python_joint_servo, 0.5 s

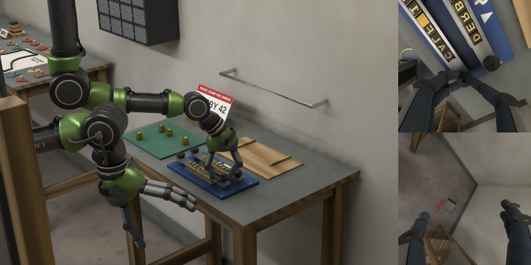R joints 2 -31 134 0 -102 0, 362 -231 229, 67 -2 -74, 74 -2 67, 126, tips 0 -75 146, 12 74 147, -12 74 147. L joints 15 -10 91 10 -42 164, 449 302 48, 0 0 -100, 100 7 0, 16, tips 0 17 144, 12 -17 146, -12 -14 145. Torso joints 825. Base. Camera 548 -1250 888, -10 91 -41, 100 9 -4
right.servo_j([0.038, -0.534, 2.347, 0.000, -1.774, -0.007])
right.gripper.move(0.126)
right.move_thumb(0.000, -0.075, 0.146)
right.move_index(0.012, 0.074, 0.147)
right.move_middle(-0.012, 0.074, 0.147)
left.servo_j([0.254, -0.170, 1.582, 0.182, -0.726, 2.863])
left.gripper.move(0.016)
left.move_thumb(0.000, 0.017, 0.144)
left.move_index(0.012, -0.017, 0.146)
left.move_middle(-0.012, -0.014, 0.145)
torso.move(0.825)
base.move(0.000, 0.000, 0.000)

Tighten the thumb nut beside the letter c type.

right.servo_j([0.036, -0.537, 2.348, 0.000, -1.773, -0.005])
left.servo_j([0.403, -0.052, 1.469, 0.704, -1.284, 1.673])
left.gripper.move(0.001)
left.move_thumb(0.000, -0.005, 0.134)
left.move_index(0.012, 0.000, 0.139)
left.move_middle(-0.012, -0.002, 0.140)
